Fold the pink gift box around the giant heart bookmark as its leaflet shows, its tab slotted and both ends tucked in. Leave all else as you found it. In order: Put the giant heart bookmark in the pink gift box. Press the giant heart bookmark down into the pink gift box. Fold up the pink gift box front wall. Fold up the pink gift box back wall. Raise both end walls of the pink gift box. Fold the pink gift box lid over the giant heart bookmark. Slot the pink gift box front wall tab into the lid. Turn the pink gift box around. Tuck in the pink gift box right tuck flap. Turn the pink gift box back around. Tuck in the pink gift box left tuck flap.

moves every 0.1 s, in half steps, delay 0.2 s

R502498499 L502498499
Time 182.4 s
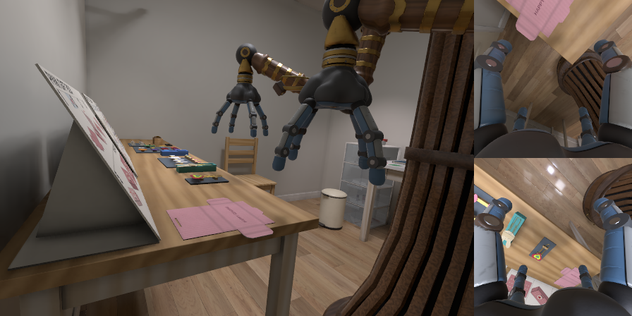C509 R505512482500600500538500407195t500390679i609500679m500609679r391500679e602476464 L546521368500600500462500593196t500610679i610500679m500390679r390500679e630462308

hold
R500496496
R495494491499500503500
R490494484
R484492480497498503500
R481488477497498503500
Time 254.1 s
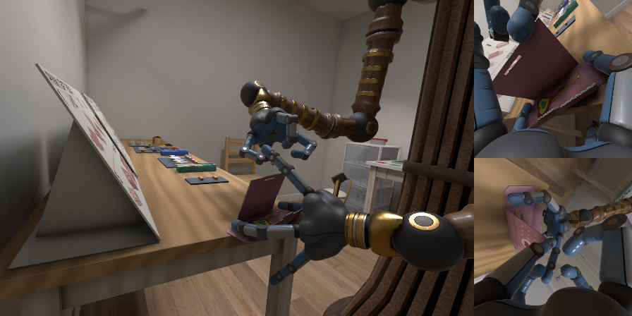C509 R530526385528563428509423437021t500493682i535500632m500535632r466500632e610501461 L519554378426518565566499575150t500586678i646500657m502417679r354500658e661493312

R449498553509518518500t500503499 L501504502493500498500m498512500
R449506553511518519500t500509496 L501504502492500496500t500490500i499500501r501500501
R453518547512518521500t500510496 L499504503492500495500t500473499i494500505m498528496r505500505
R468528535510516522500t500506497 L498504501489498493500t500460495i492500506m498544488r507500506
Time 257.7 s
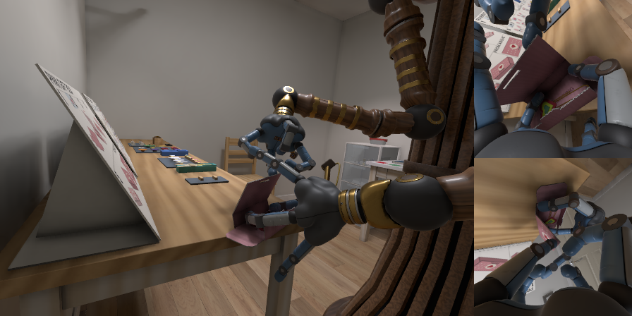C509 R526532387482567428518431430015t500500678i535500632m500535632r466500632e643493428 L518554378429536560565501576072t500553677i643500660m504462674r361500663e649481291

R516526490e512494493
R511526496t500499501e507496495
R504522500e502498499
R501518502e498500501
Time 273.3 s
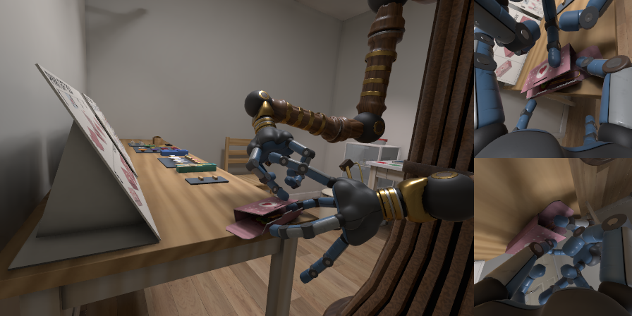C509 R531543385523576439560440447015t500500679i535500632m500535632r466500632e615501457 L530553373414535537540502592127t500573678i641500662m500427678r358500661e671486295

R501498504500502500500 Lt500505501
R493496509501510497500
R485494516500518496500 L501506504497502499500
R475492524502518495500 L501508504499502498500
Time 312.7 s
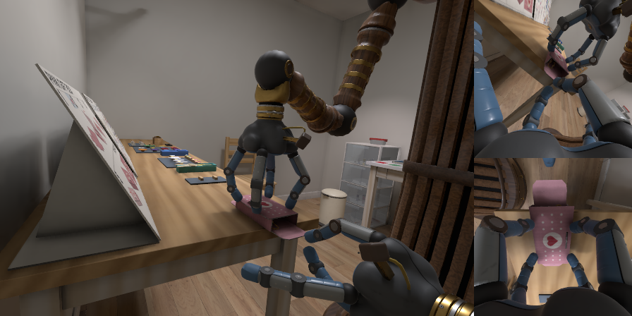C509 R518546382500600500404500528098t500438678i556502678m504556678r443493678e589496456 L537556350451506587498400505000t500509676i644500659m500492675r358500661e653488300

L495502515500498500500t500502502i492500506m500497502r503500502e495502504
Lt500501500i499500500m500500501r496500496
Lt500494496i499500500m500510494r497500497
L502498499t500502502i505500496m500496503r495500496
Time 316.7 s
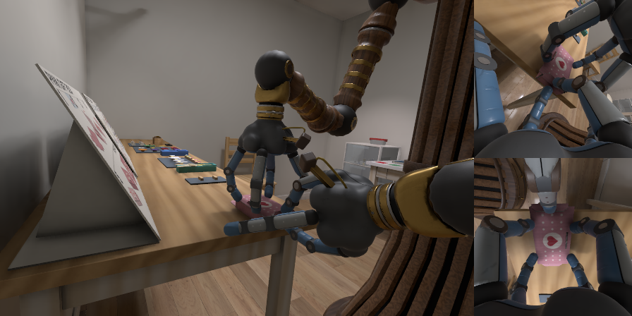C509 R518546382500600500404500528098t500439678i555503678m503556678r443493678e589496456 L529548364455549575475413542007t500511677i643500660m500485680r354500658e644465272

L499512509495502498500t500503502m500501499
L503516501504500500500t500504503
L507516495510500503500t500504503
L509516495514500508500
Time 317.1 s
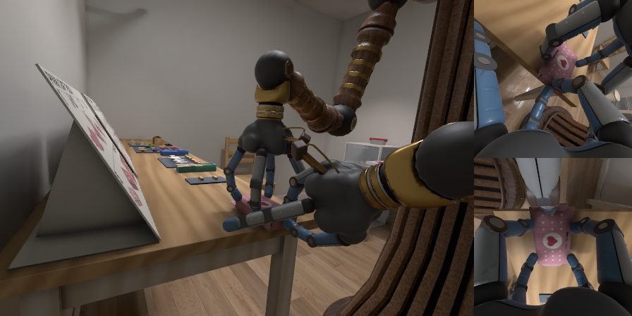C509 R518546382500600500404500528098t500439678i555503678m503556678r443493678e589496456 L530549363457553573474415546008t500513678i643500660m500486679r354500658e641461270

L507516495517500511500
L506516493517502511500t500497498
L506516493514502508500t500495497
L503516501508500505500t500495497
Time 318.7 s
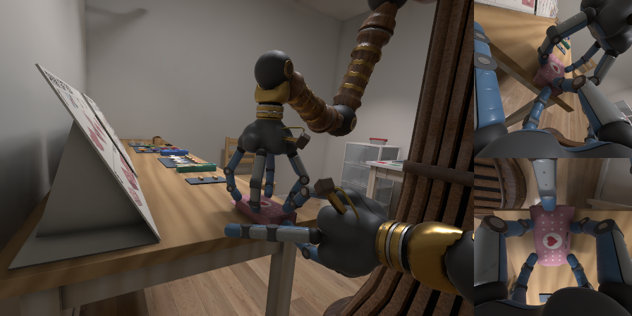C509 R518546382500600500404500528098t500439678i555503678m503556678r443493678e589496456 L531547363451519585491402516010t500514679i643500660m500485680r354500658e657485295

L547508421511500507500m500499501e522504502
L540512434511500507500t500499500e510506509
L521506469508502504500m500498501e498504507
Le491502503
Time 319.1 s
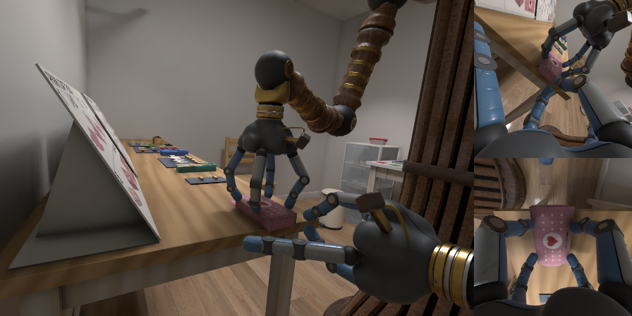C509 R518546382500600500404500529098t500439678i555503678m503556678r443493678e589496456 L539548348449512585494401511007t500514679i643500660m500488678r354500658e664485294

hold
hold
R504504500500476500500 L502506499501500502500
R504502499500454500500 L502510499
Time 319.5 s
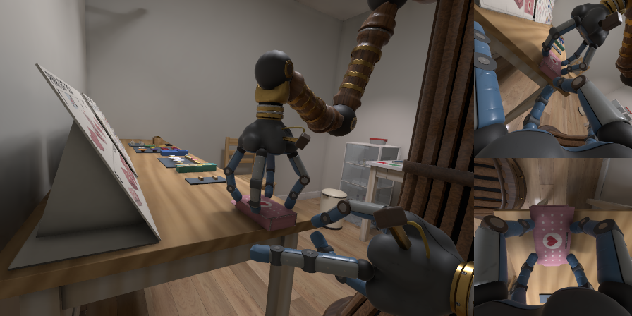C509 R518546382500600500404500529098t500439678i555503678m503556678r443493678e589496456 L539548347450511586495401509007t500513679i643500660m500487679r354500658e663485294

R502500499500438500500 L503512501
R502500499500428500500 L503512501503500501500
R503502501500420500500 L502512499
R504502500500414500500e481494511 L502512499
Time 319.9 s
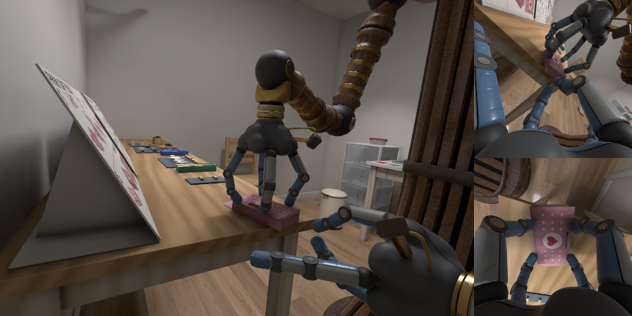C509 R518546382500600500401500486097t500439678i555503678m502556678r443493678e588496457 L540550347450509586496400508007t500513679i643500660m500487679r354500658e661486296

R504500500500408500500 L503512501501500502500
R503500501500404500500 L503512501503500501500
R504500500500402500500 L502512499503500501500
R505500502500400500500 L502512499
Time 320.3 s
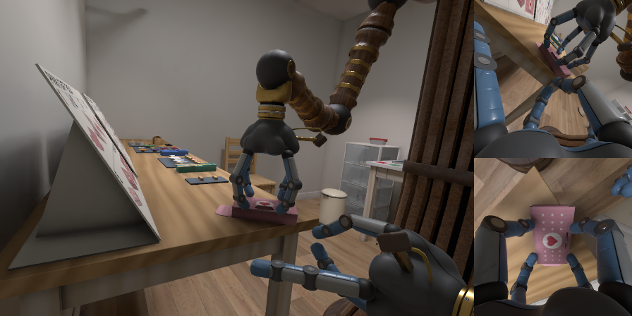C509 R518546381500600500432500427097t500439678i555503678m503556678r443492678e586495459 L540553346450507586497400506007t500513679i643500660m500487679r354500658e659487298

R505500502500398500500e475492520 L502512499501500502500
R503500503500398500500 L503510501
R504502505500402500500 L503506501
R504502505500404500500e470490524
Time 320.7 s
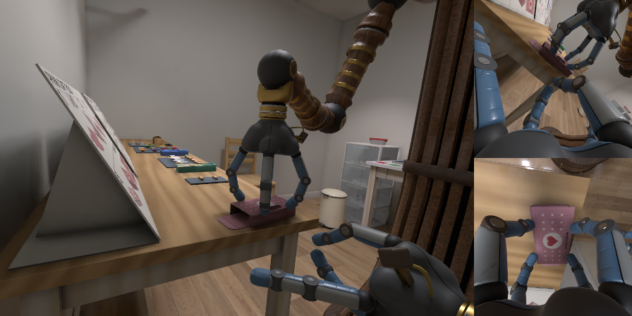C509 R519546381500600500502500400097t500439678i555503678m503556678r443492678e582494463 L540556346450506586498400505007t500513679i643500660m500487679r354500658e656488300

R504502505500408500500
R505504507500412500500
R504506505500420500500
R502506506500426500500e461480527
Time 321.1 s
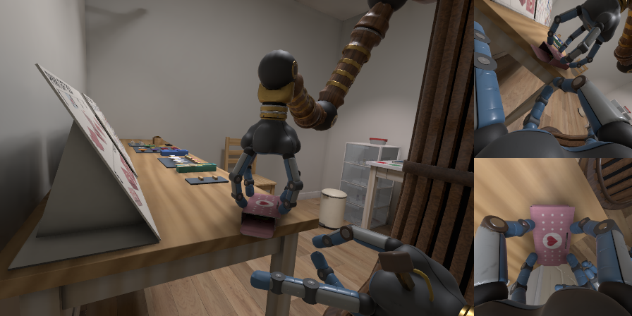C509 R520546382500600500566500425096t500439678i555503678m502555678r443492678e576492468 L540556346450506586498400505007t500513679i643500660m500487679r354500658e656488300

R502508506500436500500
R502508506499448498500
R501508504499468498500
hold
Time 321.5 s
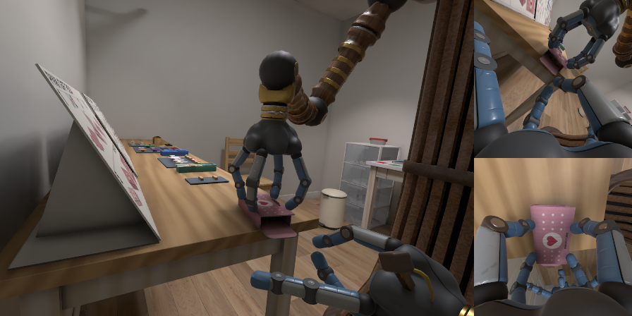C509 R520546383500600500593500464095t500440678i555504678m502555678r443490678e569488474 L540556346450506586498400505007t500513679i643500660m500487679r354500658e656488300

hold
L483500517500506500500
L465500532500512500500e434502518
L457500539500514500500e425502528
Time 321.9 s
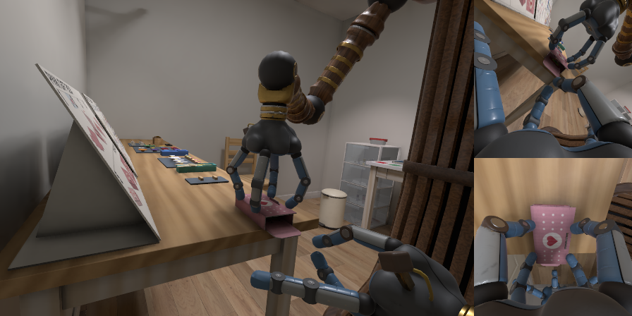C509 R520546383500600500595500469095t500440678i555504678m502554678r443490678e568488474 L539556347451506587498400505007t500513679i643500660m500487679r354500658e653488300

L465500538499508498500e445500525
L475496537e474502516
L489484528503500501500
L498470511508500505500
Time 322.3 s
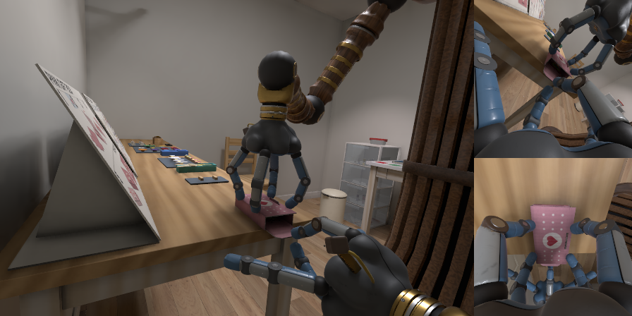C509 R520546383500600500595500469095t500440678i555504678m502555678r443491678e568488474 L531557355458506591498400505007t500513679i643500660m500487679r354500658e642488305

L500462504508498505500
L495460510
L494470517503500501500
L491484522505500502500
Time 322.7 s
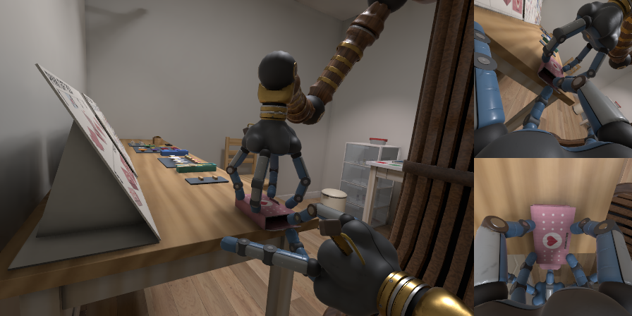C509 R520546383500600500595500469095t500440678i555504678m502555678r443490678e568488474 L530549357457500590500400501008t500513679i643500660m500485679r354500658e645489306

L492496524
L493506522503500501500
L495508517495500498500
L497504510479500491500e520492473
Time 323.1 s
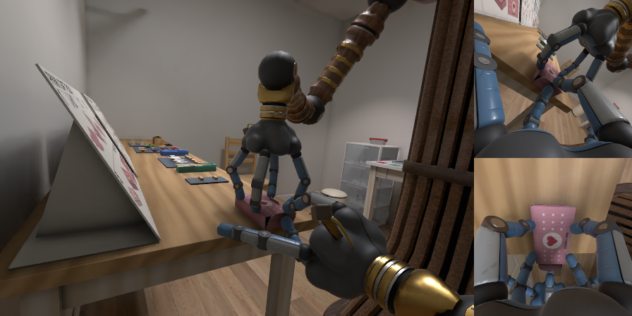C509 R520546383500600500595500469095t500440678i555504678m502555678r443491678e568488474 L528548361458498591501400498006t500513679i643500660m500487678r354500658e643490308

L498500507469500486500m500497501e537486455
L500498504467500485500
L499500509467500485500m500499500
L496500512466500483500
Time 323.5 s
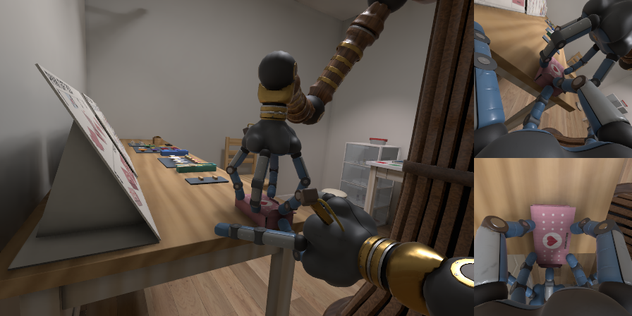C509 R520546383500600500595500469095t500440678i555504678m502554678r443490678e568488474 L528549363458518589493402517008t500514679i643500660m500486679r354500658e649487301

L495498515466500483500e484452429
L495492515467500485500e467440423
L494494517469500486500
L495500517474500488500
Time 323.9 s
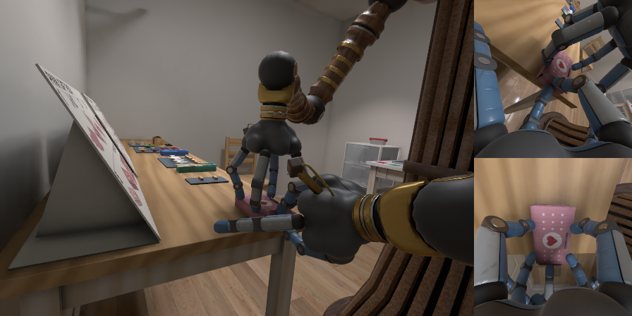C509 R520546383500600500595500469095t500440678i555504678m502554678r443490678e568488474 L527549364462544581481410540007t500513678i643500660m500486679r354500658e648477285

L498506511485500493500t500503501
L500512506496502500500t500504502
L503514501505502502500t500504502
L504514494510500505500t500503502
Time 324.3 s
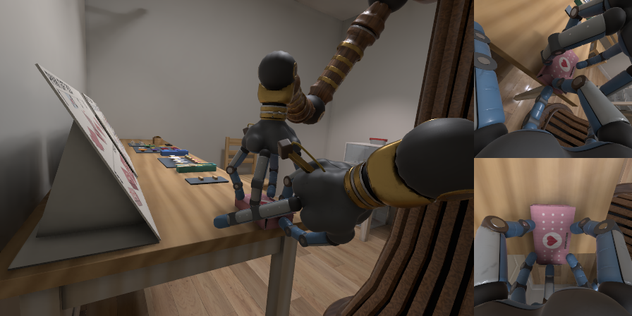C509 R520546383500600500595500469095t500440678i555504678m502554678r443490678e568488474 L527548364464554576477416549007t500512677i643500660m500486679r354500658e643470278

L505514492515500507500
L507514491520500508500
L507514491518500508500t500497499
L505516492514500508500t500495498
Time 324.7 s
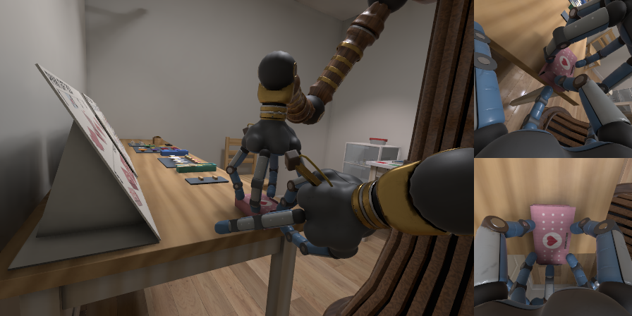C509 R520546383500600500595500469095t500440678i555504678m502554678r443490678e568488475 L528550362461543581482410539013t500518681i643500660m500486679r354500658e649478286

L503516501508500504500t500494498
L496514512
L494508517505502502500t500496498
L495502515510502505500
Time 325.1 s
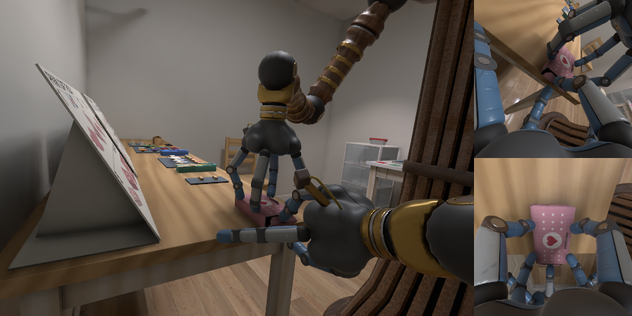C509 R520546383500600500595500469095t500440678i555504678m502554678r443490678e568488474 L528553362460536584485407533008t500514679i643500660m500486679r354500658e650482292

L497496510515500507500
L498492507519498510500
L498488507519500510500t500501501m500501500
L498482507514500508500t500503502e490506514
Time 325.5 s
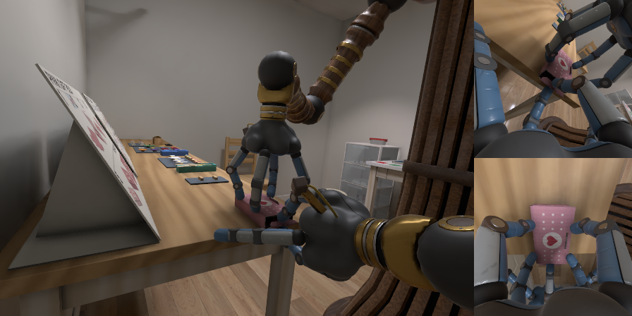C509 R520546383500600500595500469095t500440678i555504678m502554678r443490678e568488474 L528552363459525587490403523006t500510677i643500660m500485679r354500658e649486299

L498476507508500504500m500504499
L500474506505500502500t500503502
L508476488t500501500m501508496
L523482458m501506498
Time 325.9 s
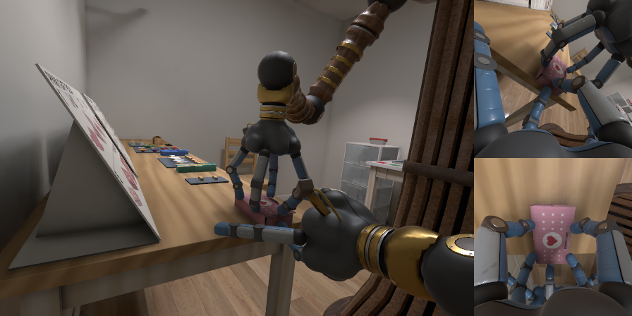C509 R520546383500600500595500469095t500440678i555504678m502554678r444490678e568488475 L527548364458519589493402517010t500513679i643500660m500484680r354500658e650487300

L536494429505500502500m500501500
L541510415513502506500m500499501
L533512434513502506500m500498500e490498497
L516506473m500498500e490496495
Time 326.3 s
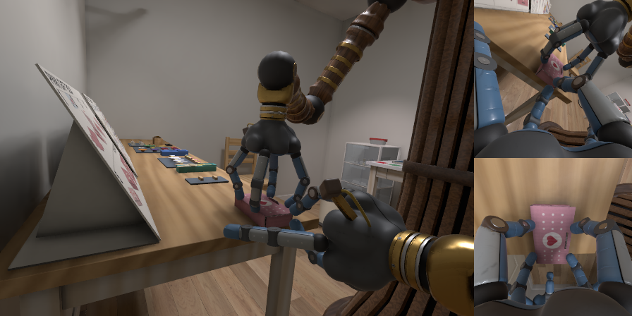C509 R520546383500600500595500469095t500440678i555504678m502554678r443490678e568488474 L534547350457514589495401513006t500513679i643500660m500488679r354500658e654486298

L503500497e490498497
Le491498499
hold
hold
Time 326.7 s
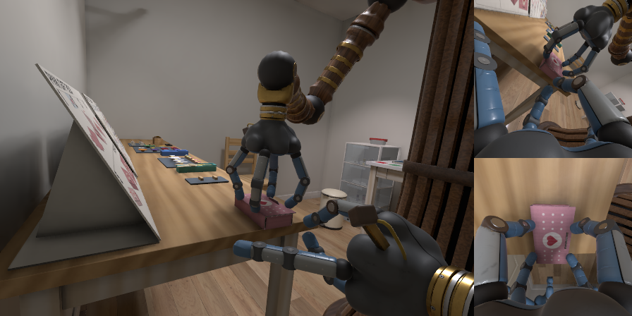C509 R520546383500600500595500469095t500440678i555504678m502554678r443490678e568488474 L535548347458511590496401510007t500513679i643500660m500486679r354500658e653486297

R503508501 L502498499
R498506511 L508486488
R493502522 L516474475
R488502530 L520468467
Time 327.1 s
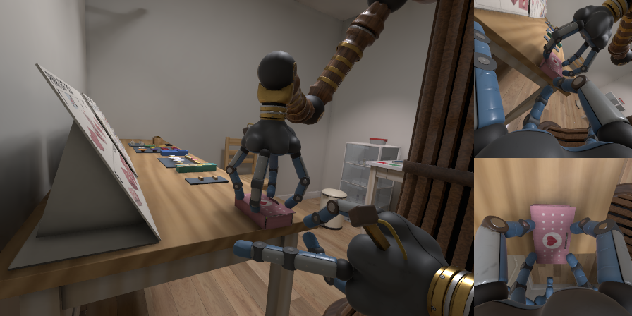C509 R519546384500600500595500470095t500440678i555504678m502554678r443491678e568488475 L536547345458511590496401510008t500513679i643500660m500486679r354500658e655486297

R486500531 L521468469
R485500529 L521468469
R489500523 L519470472e517488477
R494500513 L511482483e506490483
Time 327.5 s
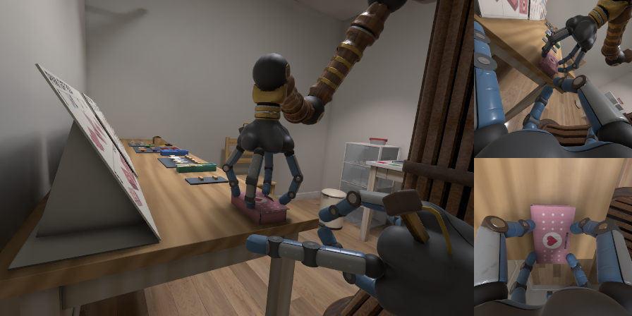C509 R516546389500600500595500469095t500440678i555504678m502554678r443491678e569488478 L540540338457511590496401510008t500513679i643500660m500486679r354500658e661484293

R500500504 L505492496
hold
hold
Ri478496494r521507495 L502492499t500503500m500497500
R501498502t500507498i484496496m498486496r516507496 L503486497t500509500m500491500
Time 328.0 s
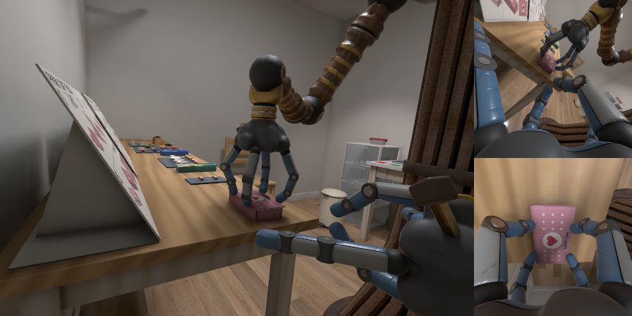C509 R516546391500600500595500469095t500440678i555504678m502554678r443491678e570488479 L542538336458511590496401510008t500513679i643500660m500486679r354500658e663483291

R501488502t500498500i500496500m498502500r501507500 L504484494t500514500m500486500
R503476501t500488501i516496501m498517501r486507501 L507484495t500516500m500483500
R503456501t500480501i525496501m497526501r477508501 L507482495t500513500m500486500
R501440502i523498500m498524501r477506500 L505482496m500491501
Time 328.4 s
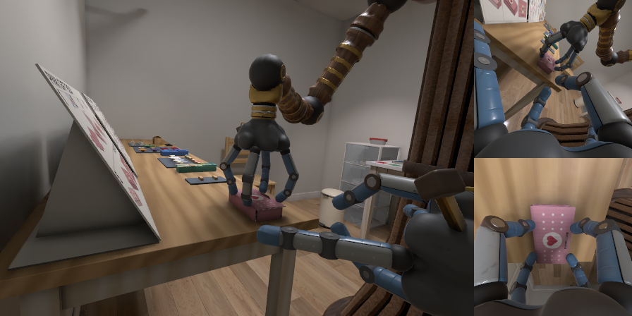C509 R516544391500600500595500469097t500439678i556503678m503556678r443492678e569488479 L542535334458511590496401510029t500525679i643500660m500476678r354500658e665482290

R501424502t500493500i511500500m499511500r489503500 L505484496
R501416502i502500500m500502500r498501500e453470505 L505484496
R499420503i499500500m500498500r501500500e434454518 L504484494
R499430503e425446523 L504482494
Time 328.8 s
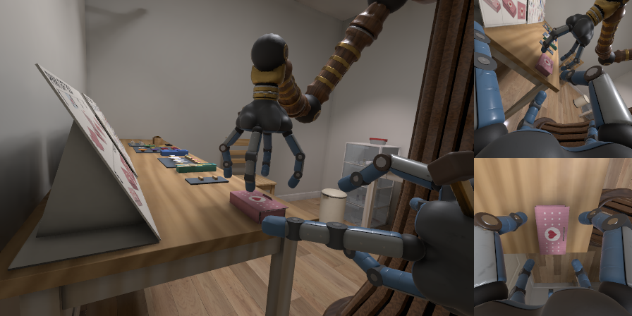C509 R516530391500600500595500469139t500421679i579500679m500580679r420500679e563484480 L543532333458511590496401510050t500535679i643500660m500465679r354500658e667481288

R501446504e433450520 L505482496
R501460504e449456517 L505484496
R503478501e470474507 L504490499
hold
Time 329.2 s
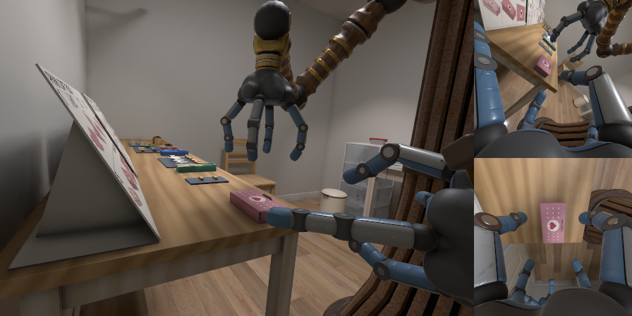C509 R515518391499600500595501469138t500421679i579500679m500579679r421500679e552476484 L543529332458511590496401510051t500535679i643500660m500465679r354500658e668481287

hold
L503498501
hold
hold
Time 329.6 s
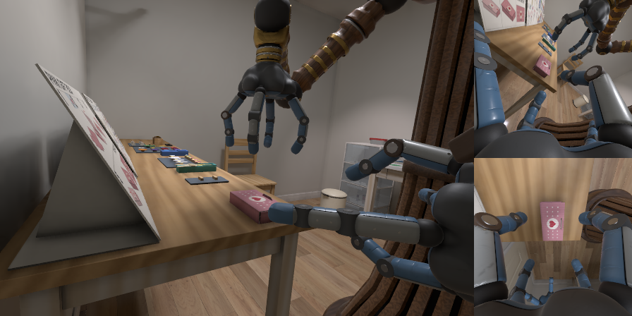C509 R516515391500600500595500469138t500421679i578500679m500578679r421500679e549473485 L544528331458511590496401510051t500535679i643500660m500465679r354500658e668480287

hold
hold
hold
hold
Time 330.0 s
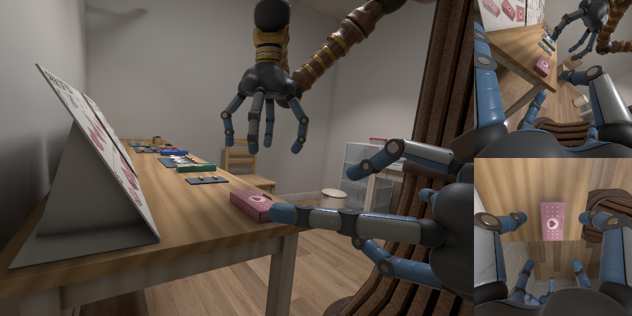C509 R516515391500600500595500469138t500421679i578500679m500578679r421500679e549473485 L544528331458511590496401510051t500535679i643500660m500465679r354500658e668480287

hold
R501498504
hold
hold
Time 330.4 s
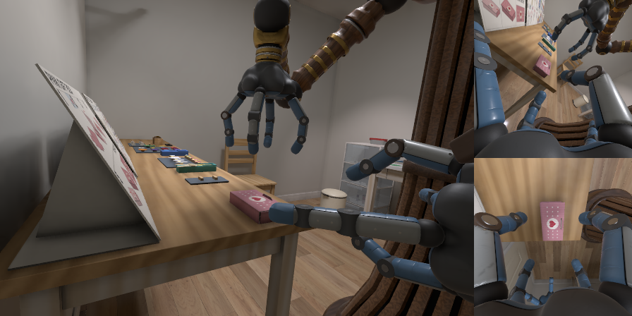C509 R516515391500600500595500469138t500421679i578500679m500578679r421500679e549473485 L544528331458511590496401510051t500535679i643500660m500465679r354500658e668480287

done
